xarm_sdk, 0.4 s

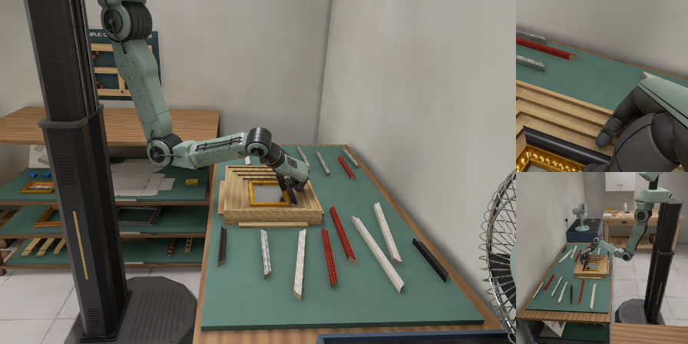R 605 -87 61, 2 41 -91, 100 -5 0, 14, tips 20 32 149, 21 77 150, 8 54 76, -13 52 67. Base. Camera 374 -1217 614, 9 91 -40, 100 -8 4
arm.set_servo_cartesian([605.1, -87.5, 61.3, 179.8, -24.1, 87.1])
arm.set_gripper_position(105)
arm.move_thumb(20.2, 32.2, 148.7)
arm.move_index(20.9, 77.0, 149.6)
arm.move_middle(8.0, 54.0, 75.7)
arm.move_ring(-13.3, 52.1, 67.2)
base.move(0.0, 0.0, 0.0)

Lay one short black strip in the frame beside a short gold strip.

arm.set_servo_cartesian([605.1, -87.5, 73.3, 179.8, -24.2, 87.1])
arm.set_gripper_position(94)
arm.move_thumb(20.2, 33.7, 148.7)
arm.move_index(20.7, 77.6, 149.7)
arm.move_middle(8.0, 53.5, 81.2)
arm.move_ring(-13.3, 50.1, 72.2)
base.move(-0.1, 0.0, 0.0)
